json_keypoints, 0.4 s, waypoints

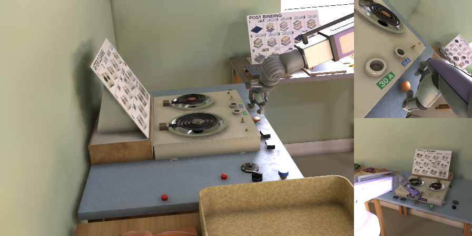R 614 -2 44, 0 -1 -100, 30 -95 0, 22, tips 17 20 105, 17 77 105, 6 36 87, -8 31 78, -18 32 70. Base. Camera 744 1480 662, 11 -91 -39, -99 -9 -8
{"arm": {"points": [614.7, -1.3, 164.4, 608.0, 17.9, 44.3, 620.5, -21.7, 44.5], "thumb": [17.1, 19.9, 105.4], "index": [16.8, 76.5, 105.2], "middle": [5.8, 36.4, 86.6], "ring": [-8.3, 31.2, 78.1], "little": [-18.0, 31.9, 70.4]}, "base": [0.0, 0.0, 0.000]}

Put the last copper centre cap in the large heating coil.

{"arm": {"points": [614.8, -1.6, 121.0, 608.6, 18.0, 1.0, 621.4, -21.3, 1.1], "thumb": [17.0, 19.8, 105.5], "index": [16.7, 76.6, 105.2], "middle": [5.7, 36.5, 86.8], "ring": [-8.4, 30.9, 77.1], "little": [-17.7, 32.1, 71.1]}}
